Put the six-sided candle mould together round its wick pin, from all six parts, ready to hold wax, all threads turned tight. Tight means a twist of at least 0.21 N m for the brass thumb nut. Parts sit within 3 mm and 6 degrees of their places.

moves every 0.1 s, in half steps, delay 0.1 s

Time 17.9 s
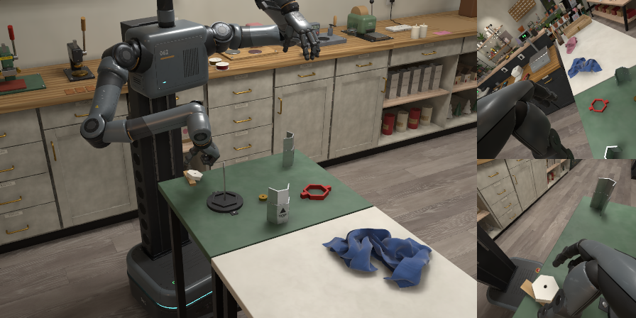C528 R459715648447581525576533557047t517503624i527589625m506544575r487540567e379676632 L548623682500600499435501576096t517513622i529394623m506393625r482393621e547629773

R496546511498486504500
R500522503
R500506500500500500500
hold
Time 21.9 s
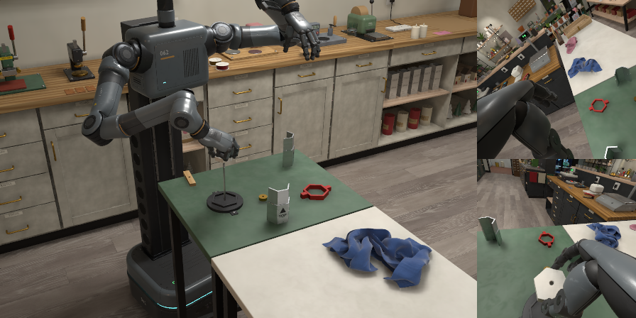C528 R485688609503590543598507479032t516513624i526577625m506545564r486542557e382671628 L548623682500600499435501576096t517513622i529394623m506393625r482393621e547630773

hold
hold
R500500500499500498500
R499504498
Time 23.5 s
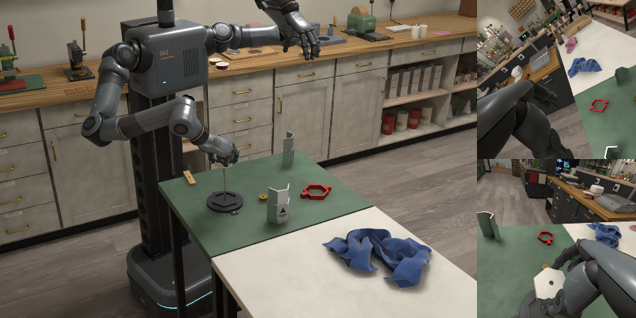C528 R485693609504591542598505480032t517513624i526577625m506545563r486543557e381673630 L548623682500600499435501576096t517513622i529394623m506393625r482393621e547630773

R500558500
R500578500
R500590500
R501590502
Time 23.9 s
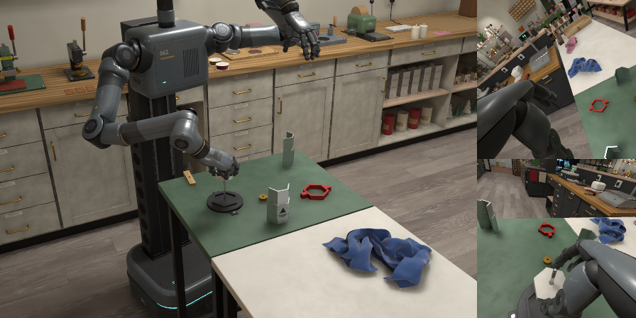C528 R484707609504591542598505480032t517513624i526577625m506545563r486543557e381676632 L548623682500600499435501576096t517513622i529394623m506393625r482393621e547630773

R500580500
R500568500t501516498
R500546500
R500528500
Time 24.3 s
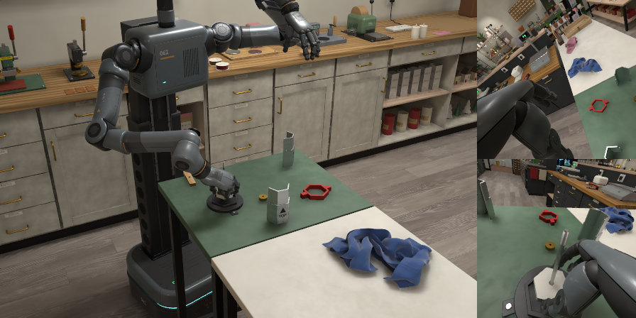C528 R484723609504591542598505481032t517513624i526577625m506545563r486543557e382681636 L548623682500600499435501576096t517513622i529394623m506393625r482393621e547630773

R501512502
hold
hold
Rt502508499i500493499
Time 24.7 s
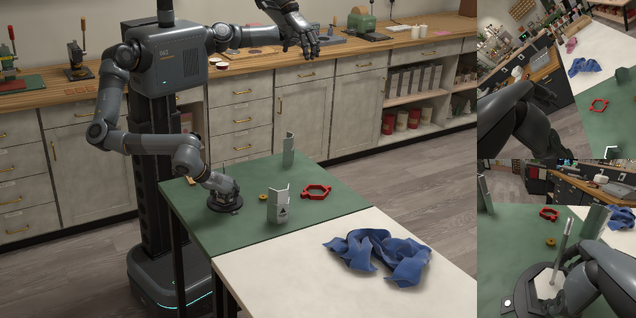C528 R484725609504591542598505480032t516513624i526577625m506545563r486543557e382681637 L548623682500600499436501576096t517513622i529394623m506393625r482393621e547630773

Rt501500500i500499500
Rt500499500i500501500
Rt500498500i500502500
Rt500498500i500502500
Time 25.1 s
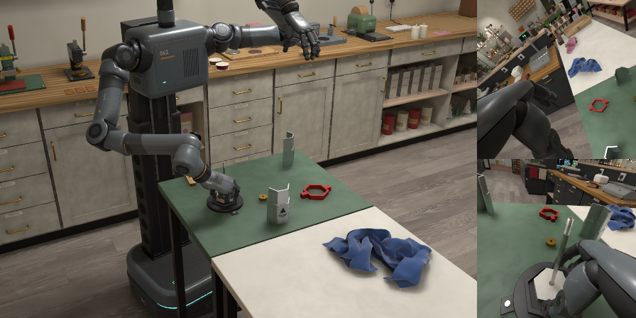C528 R485725609504591542598505480034t516512623i526578625m506545563r486543557e382681637 L548623682500600499435501576096t517513622i529394623m506393625r482393621e547630773

Rt500497500i500503500
Rt500495500i500505500m500499504r500499504
Ri500505500m500500506r500498506
Rt500495500m500500506r500498507
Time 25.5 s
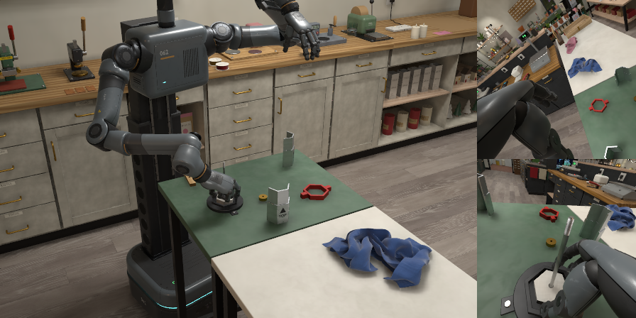C528 R485725609504591542598505480039t516508623i527583625m506544565r487542559e382681637 L548623682500600499435501576096t517513622i529394623m506393625r482393621e547630773

Rt501497500m500500506r500499505
R500494500t501501500m500500505r500500504
R500482500m500499504
R500462500m500500503
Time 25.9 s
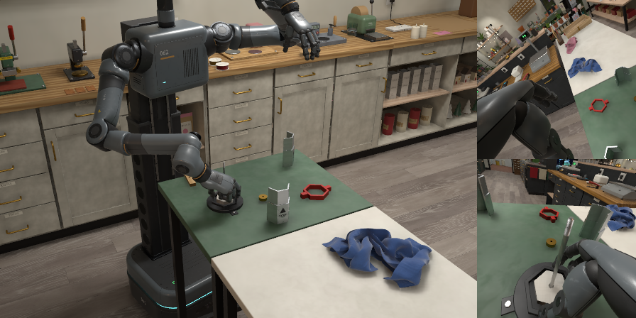C528 R485725609504591542598505480043t517505623i527585625m506544573r487541565e382681637 L548623682500600499435501576096t517513622i529394623m506393625r482393621e547630773

R500444500
R499424498t500501500
R497404500
R498394501
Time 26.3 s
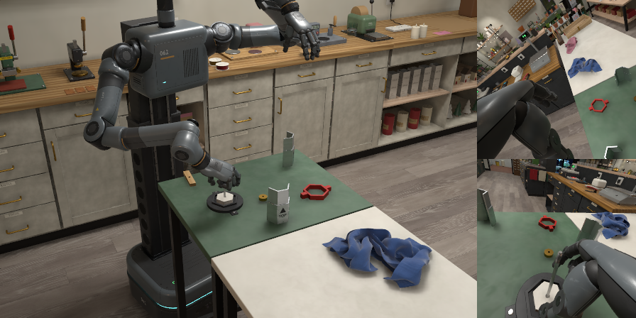C528 R485711609504591541598505480041t517507623i527585625m506544575r487541566e381679635 L548623682500600499435501576096t517513622i529394623m506393625r482393621e547630773

R500398500
R501420502
R500446500
R500470500
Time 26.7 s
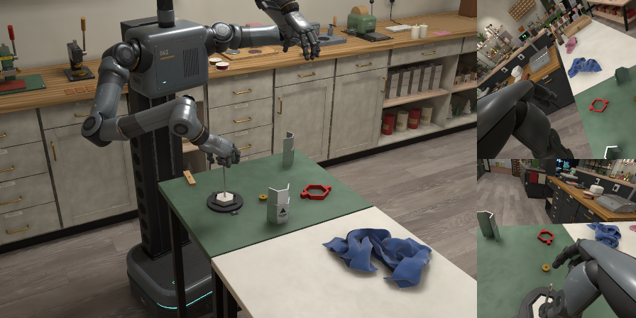C528 R485691609504591541598505480041t517507623i527585625m506544575r487541566e381673630 L548623682500600499435501576096t517513622i529394623m506393625r482393621e547630773

hold
hold
hold
Ri500502501m500500501
Rt500495501i501507501m500501511r500499505
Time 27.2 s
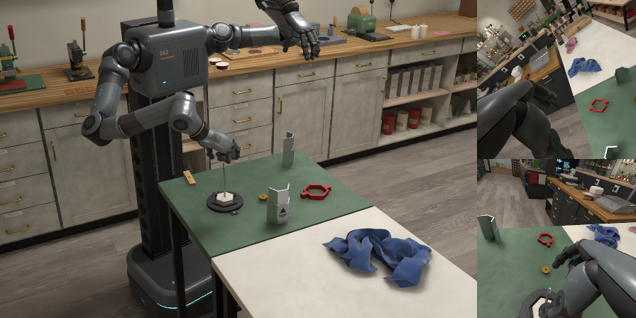C528 R485689609504591542598505480041t517507623i527585625m506544575r487541566e382672629 L548623682500600499435501576096t517513622i529394623m506393625r482393621e547630773

Rt500488500i501514500m500510531r500501525
Rt500483499i501514499m500538545r499527550
Rt500485498i501513498m500559536r496554549
Ri501508498m500552517r495563527
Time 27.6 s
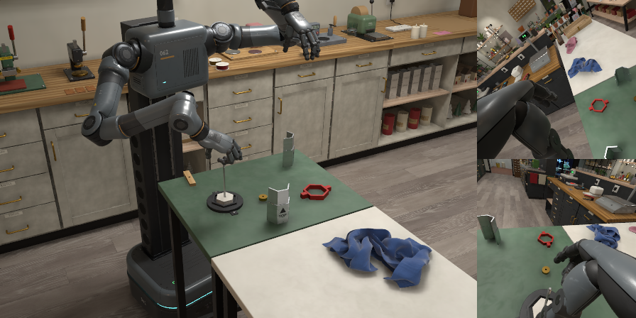C528 R485689609504591542598505480073t517493623i528600625m506565616r487551607e382672629 L548623682500600499435501576096t517513622i529394623m506393625r482393621e547630773

Rm500526502r497536507
Rm500510500r498517498
Rm500504500r499508498
R505496496500502500500t500505501i499490501m500494500r500498498
